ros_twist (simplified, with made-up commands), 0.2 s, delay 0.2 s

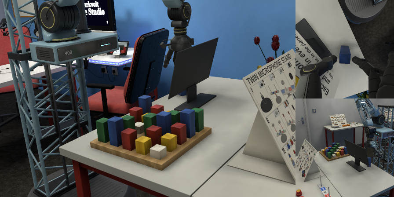R 442 371 913, 0 0 -100, -89 45 0, 46, tips 0 -36 176, 30 124 157, 0 33 178, -30 125 157. Camera 1394 -863 1302, -66 68 -31, 73 67 -7

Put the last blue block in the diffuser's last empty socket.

twist: {linear: {x: 0.000, y: 0.000, z: -0.003}, angular: {x: 0.00, y: 0.00, z: 0.00}}
gripper: {position: 0.034}
thumb: {thumb_x: 0.000, thumb_y: 0.011, thumb_z: 0.000}
index: {index_x: 0.000, index_y: 0.000, index_z: 0.000}
middle: {middle_x: 0.000, middle_y: -0.006, middle_z: 0.000}
ring: {ring_x: 0.000, ring_y: 0.000, ring_z: 0.000}
